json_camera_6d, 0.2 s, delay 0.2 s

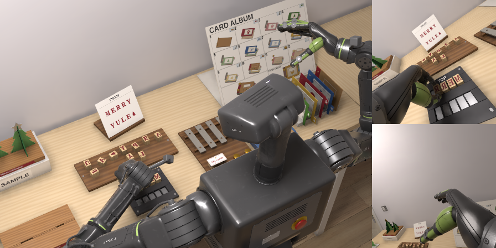R 288 -223 1681, -92 32 22, -25 -93 28, 96, tips 15 -12 123, 21 106 124, 4 106 125, -13 107 122, -28 104 102. L -154 189 1883, 8 61 79, 52 65 -56, 11, tips 16 -28 124, 16 -63 125, 7 -45 62, -10 -43 56, -22 -41 51. Base. Camera 2373, 2 -66 -75
{"right": {"position": [0.288, -0.223, 1.681], "rotation": [-0.296, -0.204, -0.933, -0.253, -0.925, 0.283], "gripper": 0.096, "thumb": [0.015, -0.012, 0.123], "index": [0.021, 0.106, 0.124], "middle": [0.004, 0.106, 0.125], "ring": [-0.013, 0.107, 0.122], "little": [-0.028, 0.104, 0.102]}, "left": {"position": [-0.154, 0.189, 1.883], "rotation": [0.850, -0.456, 0.265, 0.521, 0.647, -0.557], "gripper": 0.011, "thumb": [0.016, -0.028, 0.124], "index": [0.016, -0.063, 0.125], "middle": [0.007, -0.045, 0.062], "ring": [-0.010, -0.043, 0.056], "little": [-0.022, -0.041, 0.051]}, "base": [0.000, 0.000, 0.000]}

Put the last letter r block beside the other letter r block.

{"right": {"position": [0.288, -0.223, 1.681], "rotation": [-0.296, -0.205, -0.933, -0.253, -0.925, 0.283], "gripper": 0.096, "thumb": [0.015, -0.012, 0.123], "index": [0.021, 0.106, 0.124], "middle": [0.004, 0.106, 0.125], "ring": [-0.013, 0.107, 0.122], "little": [-0.028, 0.104, 0.102]}, "left": {"position": [-0.154, 0.193, 1.887], "rotation": [0.850, -0.455, 0.265, 0.520, 0.647, -0.557], "gripper": 0.000, "thumb": [0.017, -0.040, 0.121], "index": [0.017, -0.052, 0.122], "middle": [0.007, -0.045, 0.062], "ring": [-0.010, -0.043, 0.056], "little": [-0.021, -0.041, 0.051]}, "base": [0.000, 0.000, 0.000]}
